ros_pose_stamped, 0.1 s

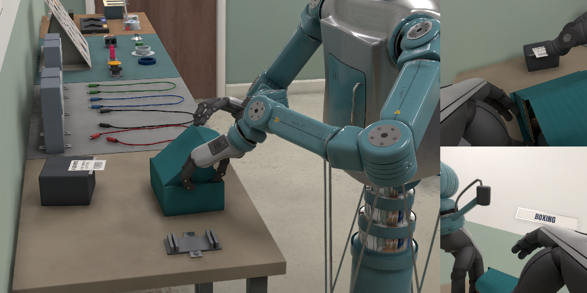R 471 40 159, 63 57 -53, 65 -1 76, 83, tips 15 -2 124, 21 96 125, 4 97 125. L 514 100 84, 0 -47 -88, -100 -8 4, 46, tips 16 -16 125, 21 -77 125, 4 -77 126. Base. Camera 880 1497 724, -26 -90 -36, -96 28 0
right_pose: {position: {x: 0.4711, y: 0.0402, z: 0.1590}, orientation: {x: 0.526, y: 0.698, z: 0.477, w: 0.093}}
right_gripper: {position: 0.0835}
right_thumb: {thumb_x: 0.0153, thumb_y: -0.0020, thumb_z: 0.1243}
right_index: {index_x: 0.0213, index_y: 0.0962, index_z: 0.1253}
right_middle: {middle_x: 0.0038, middle_y: 0.0967, middle_z: 0.1253}
left_pose: {position: {x: 0.5138, y: 0.1002, z: 0.0841}, orientation: {x: 0.716, y: -0.654, z: 0.165, w: 0.181}}
left_gripper: {position: 0.0456}
left_thumb: {thumb_x: 0.0158, thumb_y: -0.0162, thumb_z: 0.1248}
left_index: {index_x: 0.0214, index_y: -0.0768, index_z: 0.1253}
left_middle: {middle_x: 0.0037, middle_y: -0.0768, middle_z: 0.1256}
base: {forward: 0.0000, left: 0.0000, turn_left: 0.000}

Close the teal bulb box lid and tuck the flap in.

right_pose: {position: {x: 0.4708, y: 0.0399, z: 0.1586}, orientation: {x: 0.527, y: 0.698, z: 0.476, w: 0.089}}
right_gripper: {position: 0.0826}
right_thumb: {thumb_x: 0.0149, thumb_y: -0.0008, thumb_z: 0.1244}
right_index: {index_x: 0.0212, index_y: 0.0933, index_z: 0.1252}
right_middle: {middle_x: 0.0039, middle_y: 0.0943, middle_z: 0.1253}
left_pose: {position: {x: 0.5141, y: 0.1001, z: 0.0779}, orientation: {x: 0.717, y: -0.654, z: 0.165, w: 0.176}}
left_gripper: {position: 0.0422}
left_thumb: {thumb_x: 0.0113, thumb_y: -0.0202, thumb_z: 0.1237}
left_index: {index_x: 0.0214, index_y: -0.0769, index_z: 0.1253}
left_middle: {middle_x: 0.0037, middle_y: -0.0769, middle_z: 0.1255}
base: {forward: 0.0001, left: 0.0000, turn_left: 0.000}
